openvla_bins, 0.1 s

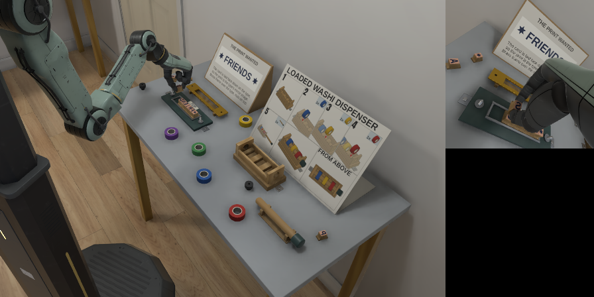R -168 -239 1562, -1 73 68, 86 -34 37, 5, tips 20 40 148, 21 75 150, 8 54 76, -14 51 67. Base. Camera 996, 1 -73 -69

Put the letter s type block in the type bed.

127 134 136 128 128 128 0 128 128 128 128 128 128 128 128 128 128 128 128 128 128 128
